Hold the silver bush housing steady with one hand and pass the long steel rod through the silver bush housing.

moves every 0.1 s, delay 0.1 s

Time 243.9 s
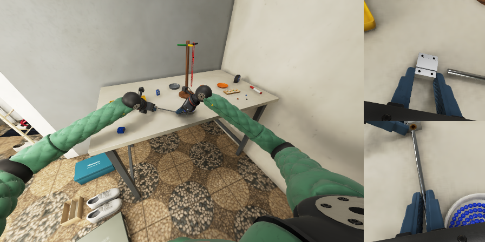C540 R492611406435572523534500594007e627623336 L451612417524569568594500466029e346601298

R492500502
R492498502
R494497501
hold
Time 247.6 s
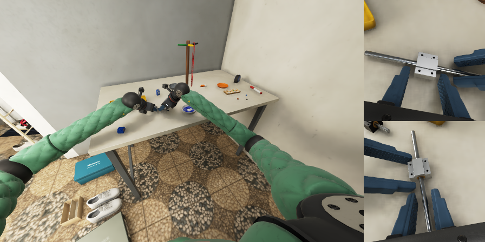C540 R463612416435572524534500594022e600625349 L451613417525569568594500466043e346601298

R509487496 L497486491
R516476493e507495501 L494475483
R522466491 L492467477
R527460489 L490460472
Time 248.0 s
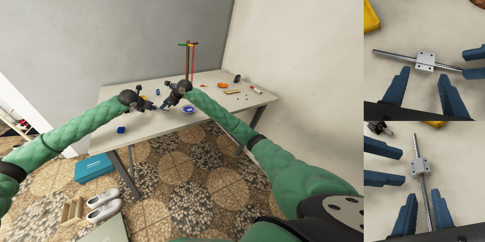C540 R468605415435572524534500594022e602624349 L449606412525569568594500466043e343599296

R527460490 L491460472
R522468491 L492467477e489484494
R515477494 L495477484
R508487497 L496488492
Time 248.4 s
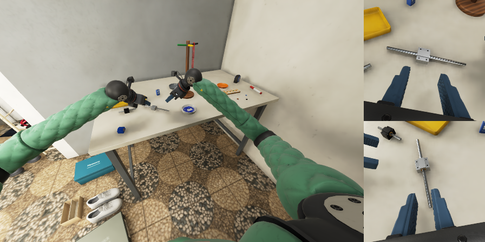C540 R478591411435572524534500594022e610617351 L446591402525569568594500466043e337592293

hold
L500499499
hold
R500498498
